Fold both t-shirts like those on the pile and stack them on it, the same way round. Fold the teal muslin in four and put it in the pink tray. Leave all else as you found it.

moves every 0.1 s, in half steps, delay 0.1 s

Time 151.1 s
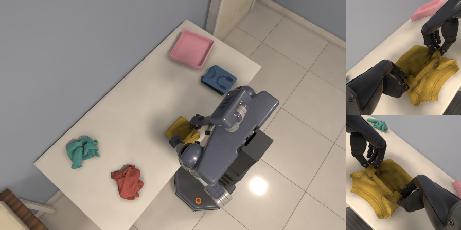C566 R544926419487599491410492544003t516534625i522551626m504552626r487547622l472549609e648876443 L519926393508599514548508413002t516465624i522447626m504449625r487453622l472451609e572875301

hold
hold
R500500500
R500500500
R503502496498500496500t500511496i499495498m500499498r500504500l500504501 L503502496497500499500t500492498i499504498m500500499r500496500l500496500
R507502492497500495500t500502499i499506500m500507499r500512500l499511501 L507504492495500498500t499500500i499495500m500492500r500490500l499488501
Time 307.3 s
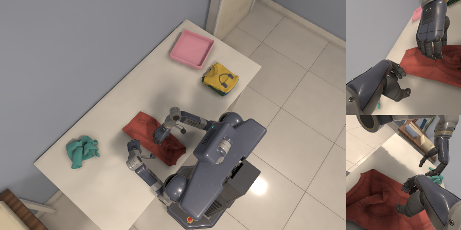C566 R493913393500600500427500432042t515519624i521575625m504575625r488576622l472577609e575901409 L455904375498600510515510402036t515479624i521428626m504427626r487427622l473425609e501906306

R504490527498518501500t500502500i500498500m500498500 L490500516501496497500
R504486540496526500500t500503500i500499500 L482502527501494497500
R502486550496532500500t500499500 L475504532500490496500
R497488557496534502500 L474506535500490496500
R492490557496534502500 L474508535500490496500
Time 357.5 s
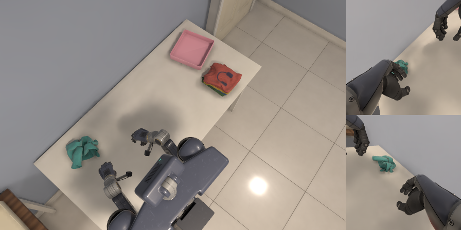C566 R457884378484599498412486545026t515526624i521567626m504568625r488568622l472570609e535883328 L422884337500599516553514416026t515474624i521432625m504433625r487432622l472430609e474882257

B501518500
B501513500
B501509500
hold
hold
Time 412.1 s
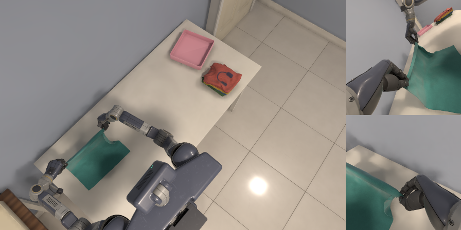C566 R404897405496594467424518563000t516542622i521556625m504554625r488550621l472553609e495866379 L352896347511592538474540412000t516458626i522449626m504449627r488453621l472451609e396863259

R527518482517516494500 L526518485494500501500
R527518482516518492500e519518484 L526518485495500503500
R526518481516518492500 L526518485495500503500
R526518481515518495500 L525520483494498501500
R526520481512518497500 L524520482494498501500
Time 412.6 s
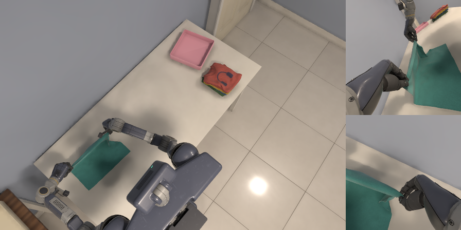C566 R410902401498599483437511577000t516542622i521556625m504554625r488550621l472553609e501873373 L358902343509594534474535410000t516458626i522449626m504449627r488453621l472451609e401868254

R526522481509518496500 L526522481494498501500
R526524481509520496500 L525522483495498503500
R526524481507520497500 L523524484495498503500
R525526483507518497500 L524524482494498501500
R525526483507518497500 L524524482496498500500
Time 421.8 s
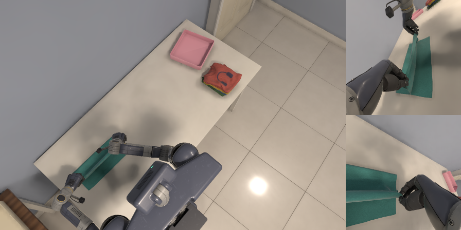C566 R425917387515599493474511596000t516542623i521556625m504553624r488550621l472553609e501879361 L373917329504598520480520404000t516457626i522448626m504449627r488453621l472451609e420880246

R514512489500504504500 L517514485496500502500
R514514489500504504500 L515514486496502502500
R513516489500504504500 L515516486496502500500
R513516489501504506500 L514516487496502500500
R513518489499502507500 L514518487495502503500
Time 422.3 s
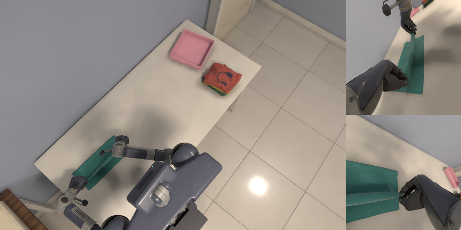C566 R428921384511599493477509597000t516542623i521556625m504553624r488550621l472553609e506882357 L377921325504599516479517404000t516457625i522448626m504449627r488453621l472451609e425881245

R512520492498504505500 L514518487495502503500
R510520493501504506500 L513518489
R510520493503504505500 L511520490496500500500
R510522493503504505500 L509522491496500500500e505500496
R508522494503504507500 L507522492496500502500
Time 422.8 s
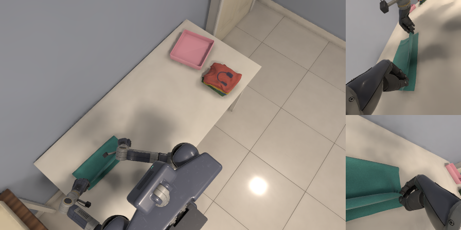C566 R430926382505600493479508598000t516542623i521556625m504553624r488550621l472553609e511884352 L380927322503599512477513403000t516457625i522448626m504449627r488453621l472451609e429883245

R507518497503504505500 L505518493496500502500
R506512499 L505512496
R503506501501502502500
hold
hold
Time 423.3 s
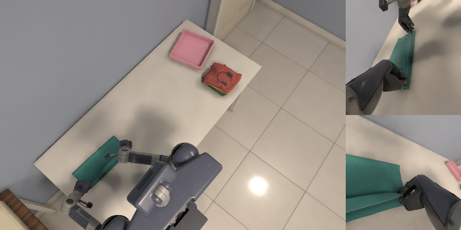C566 R431930381501600495482505598000t516542623i521556625m504553624r488550621l472553609e514885349 L381930321503599511477511403000t516457625i522448626m504449627r488453621l472451609e430883245

hold
Rt500505499i500496499m500501500r500502501l500501500 Lt500488496i498508497m500506497r499498501l500499500
R504498500t500497501i500502500m500506501r499508501l499507501 L501498497t499499498i499499499m500497498r499492501l499493501
Rt500488501i500509500m500512501r500511500l500513501 L503496496t499512499i499489500m500487498r500484501l499484501
R504498500t500486501i500511500m500512501r500514500l500511500 Lt499516499i499486499m500487499r500483500l500484500
R504496498t500488501i500509500m500508500r500510500 Lt500517499i499486499m500486499
Rr500506500l501506499 L504498498t500509500i500493500m500494500r500493499l501493499
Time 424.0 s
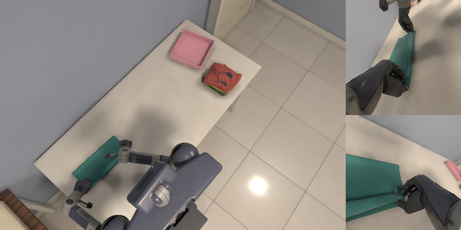C566 R431930381501600495482505598020t515530624i521565625m504565625r488564622l472565610e514885348 L381930321502599510477511403017t515468624i521437625m504437626r487436622l471435610e431883245

R504498498t500498500 L504496498t500503500i500498500
R504498498 L504496498r500499500
R504498498
R504498498 L504498498
hold
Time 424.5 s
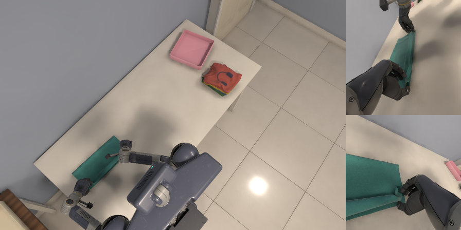C566 R432930381501600495482505598026t515526624i521567625m504567625r488568622l473570609e514885348 L381930320502599510477511403026t515474624i521432625m504432626r487432622l472430609e431883245

R502498499
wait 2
R504488500 L503488496
R509476500500498500500 L502476495
R511464499500494500500 L502464495500502500500
R510456497501488502500 L501456497500504500500
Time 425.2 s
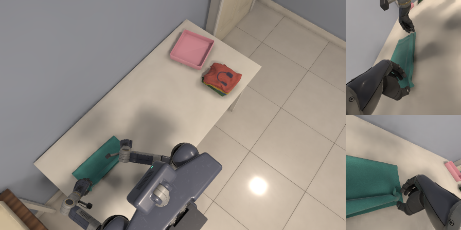C566 R433926381501600495480505598026t515526624i521567625m504567625r488568622l473570609e515885347 L381926320503599510477511403026t515474624i521432625m504432626r487432622l472430609e432883245

R508454494503482501500 L500454500500506500500
R506456490504476500500e512502497 L502454504500510500500
R502456486503474501500 L503454505500510500500
R499456485503474501500 L502456508500510500500
R498458481503472501500 L502456513500510500500
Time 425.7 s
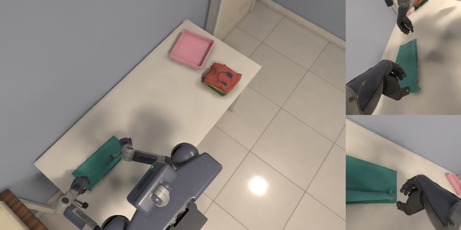C566 R433914379501600498461503592026t515526624i521567625m504567625r488568622l473570609e518886346 L381914320503599510470511405026t515474624i521432625m504432626r487432622l472430609e426882244

R497460479504474503500 L502458514500508500500
R496468482503480501500 L502468514500506500500
R496478487501486502500 L503478510500504500500
R498488492 L503488505500502500500
R501496497
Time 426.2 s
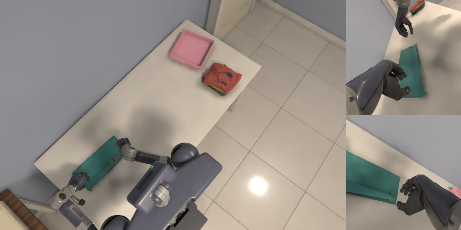C566 R432905374500600500444500583026t515526624i521567625m504567625r488568622l473570609e519886345 L381905324504599510464510407026t515474624i521432625m504432626r487432622l472430609e418879244

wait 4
R503500501
L503500501
hold
L502500499
hold
hold
B500498504
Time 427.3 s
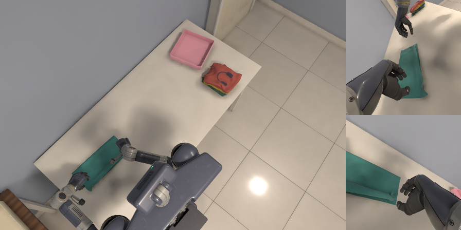C566 R432905374500600500445500583026t515526624i521567625m504567625r488568622l473570609e519886345 L381905324504599510464510407026t515474624i521432625m504432626r487432622l472430609e418879245

B501491515
B502481530
B503471544
B504464556
B505459564
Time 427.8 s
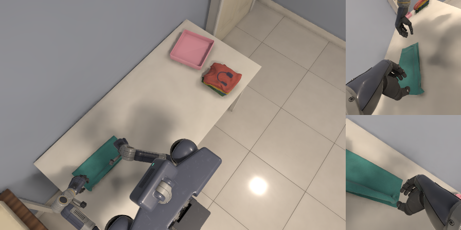C566 R428905374500600500438500578026t515526624i521567625m504567625r488568622l473570609e518886352 L382906319503599510472511405026t515474624i521432625m504432626r487432622l472430609e426879244

B505457568
B505457569
B505459566
B505463558
B504470547
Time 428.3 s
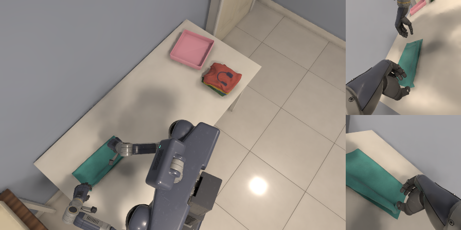C566 R420905373500600500420500560026t515526624i521567625m504567625r488568622l473570609e511886374 L389905309500599510497510401026t515474624i521432625m504432626r487432622l472430609e450879246

B502479533
B501489518
L502500495
hold
hold
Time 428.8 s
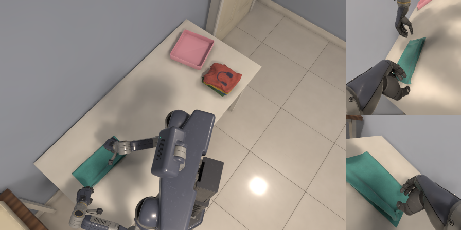C566 R416905373500600500414500551026t515526624i521567625m504567625r488568622l473570609e507886383 L392905305499599510508510401026t515474624i521432625m504432626r487432622l472430609e460879249

hold
hold
hold
R503510501e498510501 L503510501e497510499
R502526499e498526501 L502526499e498526501
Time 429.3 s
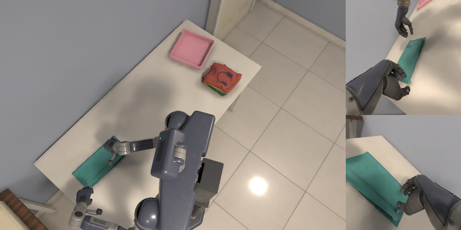C566 R416905372500600500414500551026t515526624i521567625m504567625r488568622l473570609e507886383 L392905305499599510508510401026t515474624i521432625m504432626r487432622l472430609e460879249

R502538499e498538501 L502538499e498538501
R502540499e498542501 L502540499e497540499
R503532501e496536502 L503532501e497536499
R503516501e496522502 L503516501e497520499
hold
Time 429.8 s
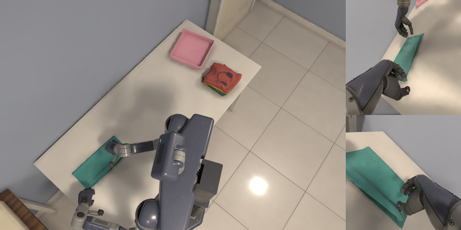C566 R416915372500600500414500551026t515526624i521567625m504567625r488568622l473570609e507895383 L392915305499599510508510401026t515474624i521432625m504432626r487432622l472430609e460888249

hold
hold
hold
R495500503500494500500t500498500i500502500m500502500r500502500l500502500 L504496509500492500500t500502500i500498500m500498500r500498500l500498500
R487498504499486503500t500497500i500503500m500503500r500503500l500503500 L508494516499482498500t500504500i500496500m500496500r500496500l500496500
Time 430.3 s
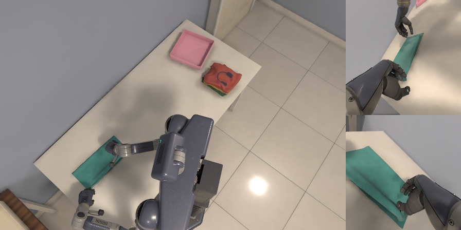C566 R416915372500600500414500550026t515526624i521567625m504567625r488568622l473570609e507896383 L392915305499599510508510401026t515474624i521432625m504432626r487432622l472430609e460889249

R479494508499478503500m500503500r500503500 L511492523499474498500
R475494508499474503500 L515492531499468498500
R471496509497472504500 L516492532499466498500
R472498507497472504500 L514492533501466497500
R474496506497472504500 L513494531501464497500
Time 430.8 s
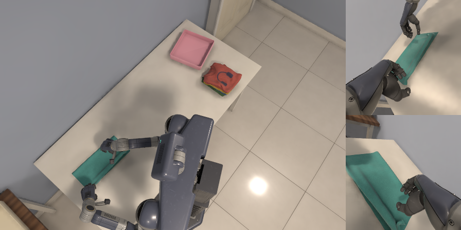C566 R409915374498600498405499530032t515524624i521570625m504570625r488571622l473573609e505895385 L395914312499600510535509407034t515478624i521429625m504429626r487428622l472426609e467893255

R474496506499472503500 L513496531499464498500
R474498506499474503500 L514496533499466498500
R476498505497474504500 L514496533501466497500
R477498502497472504500 L513498531501466497500
R477498502497472504500 L513498531499466498500
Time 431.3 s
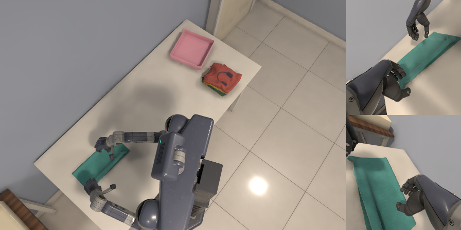C566 R401914375497600496400497504032t515524624i521570625m504570625r488571622l473573609e500894390 L398913321498600509565508424034t515478624i521428625m504429626r487428622l472426609e476896263

R477498502497472504500 L513498531499466498500
R479498502499472503500 L513500531499466498500
R479500502498472501500 L513500531502464499500
R478502500497472499500 L513502531502464499500
R479504499499474498500e468478531 L513504531501466497500
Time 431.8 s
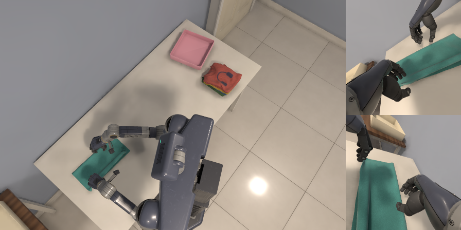C566 R394914376497600493403495477032t515524624i521570625m504570625r488571622l473573609e494890397 L401913330497600509586507450034t515478624i521428625m504429626r487428622l472426609e479896267

R479506499499474498500 L512506530503466496500
R479506499497472499500 L512508530504466498500
R481506498497472499500 L512510530502464499500
R481508498497474499500 L512512530502464499500
R480510496497474499500 L510514531502466499500
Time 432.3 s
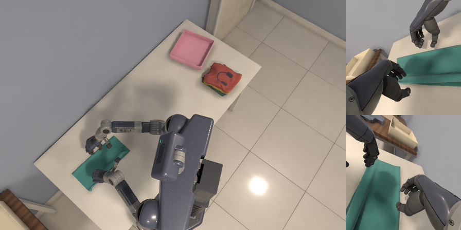C566 R388916376501600492412497452032t515524624i521570625m504570625r488571622l473573609e485884404 L404915338496600509598506481034t515478624i521428625m504429626r487428622l472426609e473896267

R480512496500472500500 L510514531503466496500e440488514
R482512495500472500500 L510514531503464496500e440486522
R482512495497474499500 L510516531502464499500e449486532
R485512496497474499500 L512516530502466499500e457486536
R489510496499480498500 L509512522502474499500e468488531
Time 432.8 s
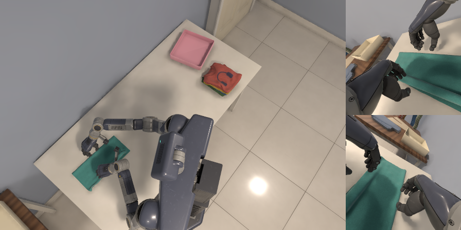C566 R383920375504599490428496431032t515524624i521570625m504570625r488571622l473573609e475878406 L407920347494599509599505514034t515478624i521428625m504429626r487428622l472426609e459893272

R494506496500486500500 L507508514502482499500
R498502496 L505504506
R501500497500498500500
hold
hold
